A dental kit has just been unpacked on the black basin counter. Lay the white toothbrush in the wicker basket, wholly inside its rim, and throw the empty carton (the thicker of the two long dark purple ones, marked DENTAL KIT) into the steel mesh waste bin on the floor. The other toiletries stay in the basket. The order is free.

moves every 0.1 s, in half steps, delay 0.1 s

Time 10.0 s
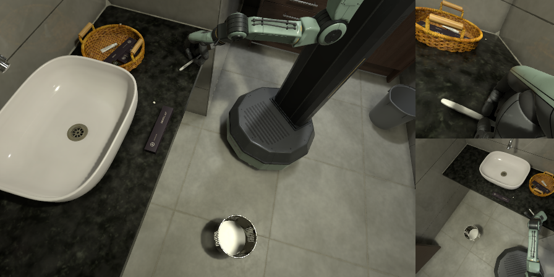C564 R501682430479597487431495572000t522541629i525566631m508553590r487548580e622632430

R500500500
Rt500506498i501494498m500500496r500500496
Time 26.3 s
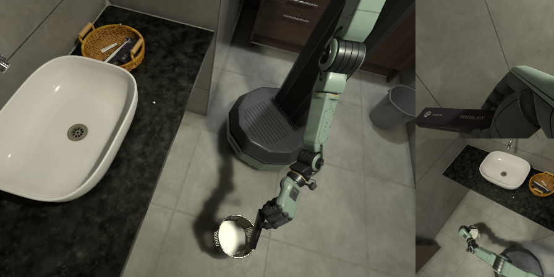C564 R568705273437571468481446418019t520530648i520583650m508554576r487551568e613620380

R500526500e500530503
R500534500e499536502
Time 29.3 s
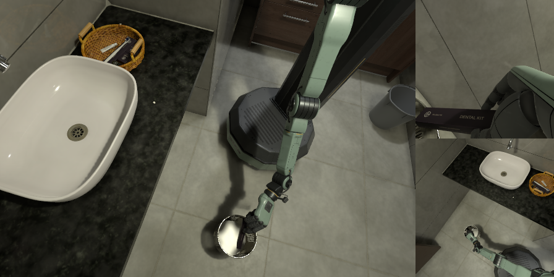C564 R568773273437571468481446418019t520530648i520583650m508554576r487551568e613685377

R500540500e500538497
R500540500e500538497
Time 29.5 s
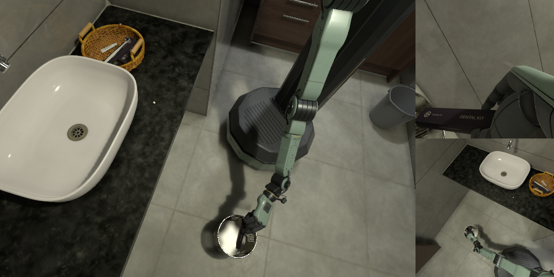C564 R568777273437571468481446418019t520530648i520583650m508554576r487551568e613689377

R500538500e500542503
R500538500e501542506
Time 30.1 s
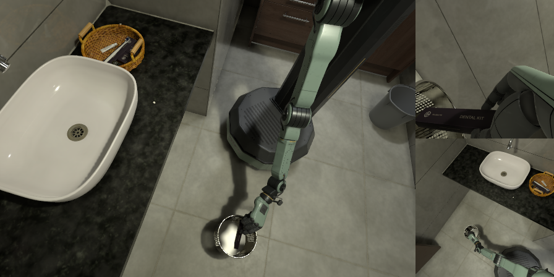C564 R568790273437571468481446418019t520530648i520583650m508554576r487551568e613703378

R500520500e502542521
R500514500e500520507
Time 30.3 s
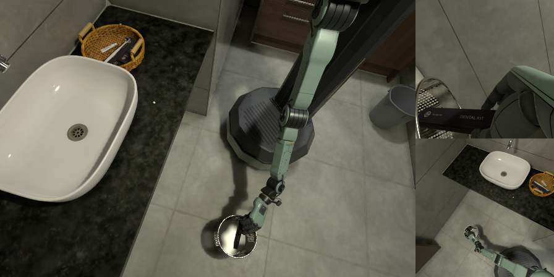C564 R568792273437571468481446418019t520530648i520583650m508554576r487551568e613707380

R500506500e500506500
hold
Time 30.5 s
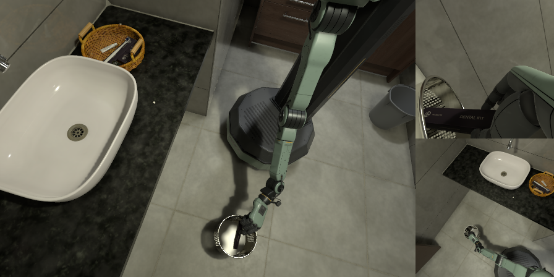C564 R568794273437571468481446418019t520530648i520583650m508554576r487551568e613709381

hold
Rt501504500i500495499
Rt500501500i500499500
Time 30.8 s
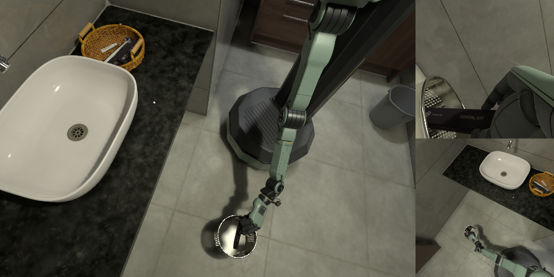C564 R568794273437571468481446418019t520530648i520583650m508554576r487551568e613709381

Rt500499500i500501500
hold
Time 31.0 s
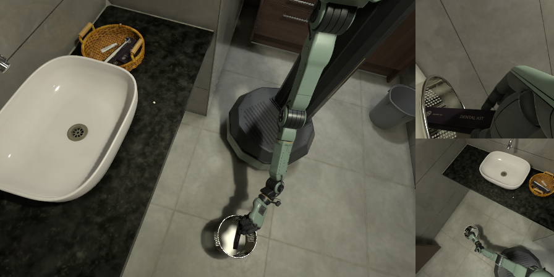C564 R568794273437571468481446418020t520529649i520583650m508554576r487551568e613709381

Rt500499500i500501500
Ri500501500
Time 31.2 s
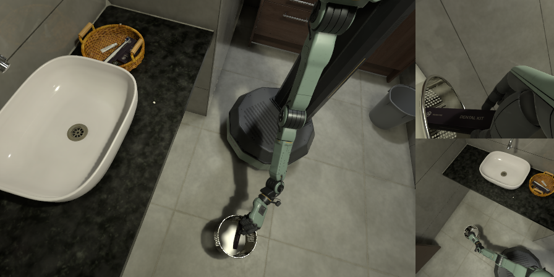C564 R568794273437571468481446418021t520528649i520584650m508554576r487551568e613709381

Rt500496500i500504500
Rt500493500i500507500m500499505r500498504
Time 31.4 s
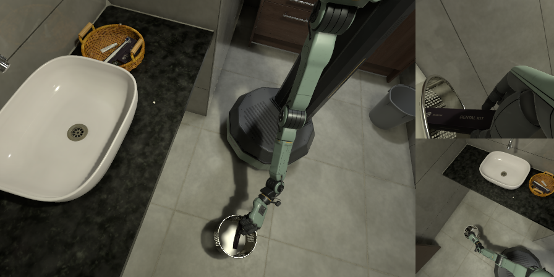C564 R568794273437571468481446418022t520528649i520584650m508554576r487551568e613709381

Rt500494500m500498508r500497507
Ri500503500m500498509r500497508
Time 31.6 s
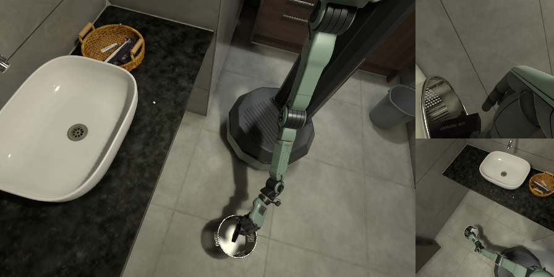C564 R568794273437571468481446418026t519525649i520588650m508553577r487551569e613709381

Rm500500507r500499507
Rm500501505r500500505
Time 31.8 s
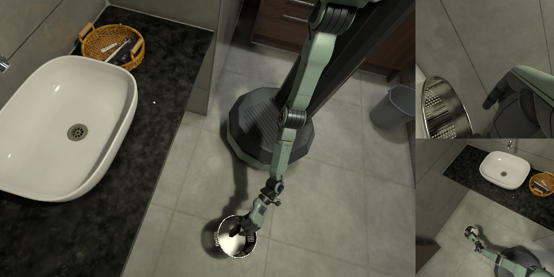C564 R568794273437571468481446418030t519522649i520591650m508552584r487548574e613709381

R499496502m500501504
R498484506
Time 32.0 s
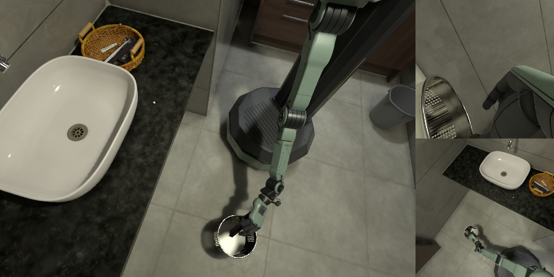C564 R568794273437571468481446418031t519522649i520591650m508552587r487548578e613709381

R497472510r500500501
R495460516497500500500
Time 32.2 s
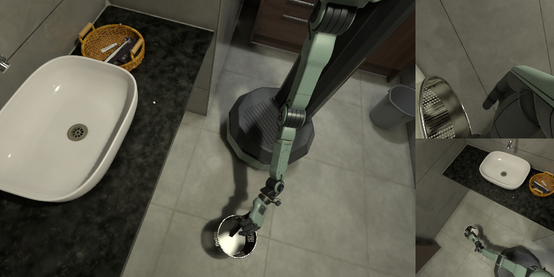C564 R568793274437571468481446418031t519522649i520591650m508553589r487548579e614711385

R492456524496500502500
R493454527496500502500
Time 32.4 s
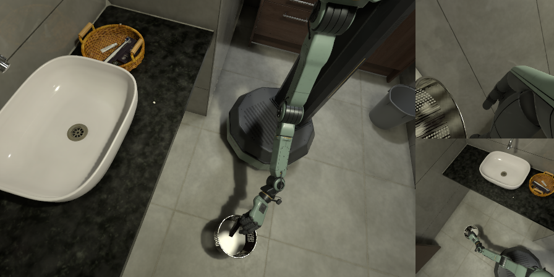C564 R567788275437571468481445418031t519522649i520591650m508553589r487548580e614715392

R490450537492500504500
R483442560486500505500
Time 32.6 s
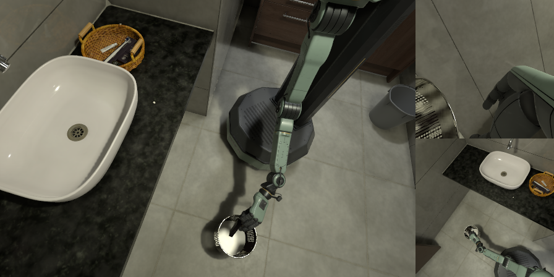C564 R567783278437570467481444419031t519522649i520591650m508553589r487548580e615717399

R480446567484500505500
R484458555485500506500
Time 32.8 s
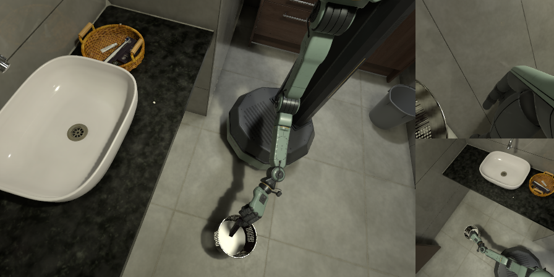C564 R565777284436567463482441422031t519522649i520591650m508553589r487548580e616720409

R489476534489500504500
R495490516
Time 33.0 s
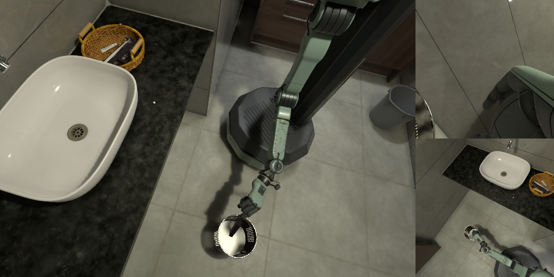C564 R563772291435564460483436425031t519522649i520591650m508553589r487548580e617721418

R498498503
hold
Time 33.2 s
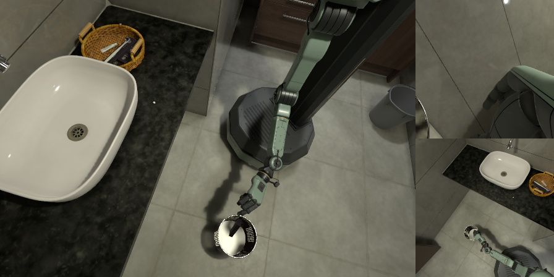C564 R562770293434563458484434427031t519522649i520591650m508553589r487548580e617722420

hold
hold
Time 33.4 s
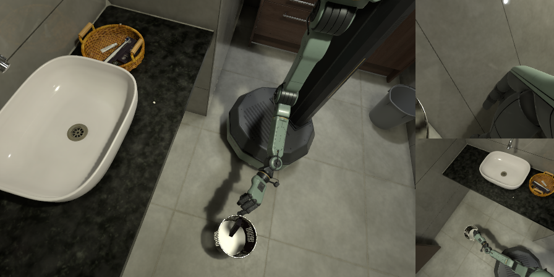C564 R562771293434563458484434427031t519522649i520591650m508553589r487548580e617722420

hold
hold
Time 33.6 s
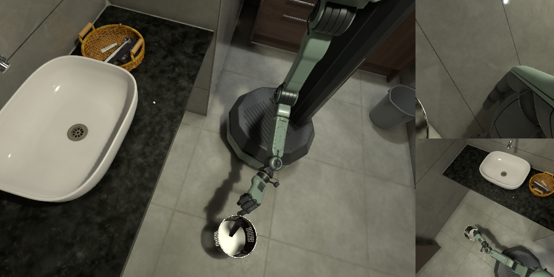C564 R562771293434563458484434427031t519522649i520591650m508553589r487548580e617722420

hold
hold
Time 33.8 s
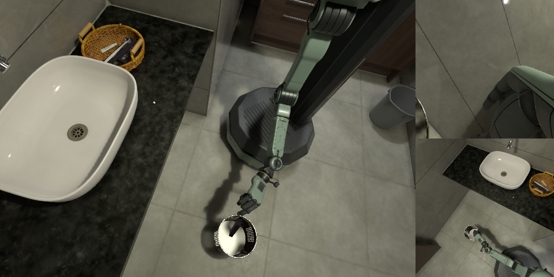C564 R562771293434563458484434427031t519522649i520591650m508553589r487548580e617722420

hold
hold
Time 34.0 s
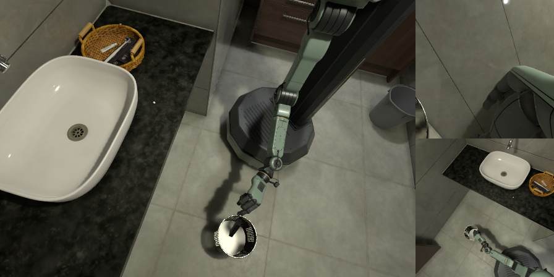C564 R562771293434563458484434427031t519522649i520591650m508553589r487548580e617722420

hold
hold
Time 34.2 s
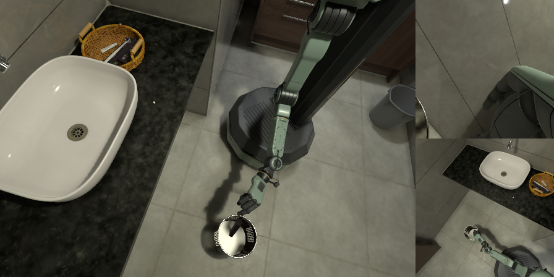C564 R562771293434563458484434427031t519522649i520591650m508553589r487548580e617722420

done
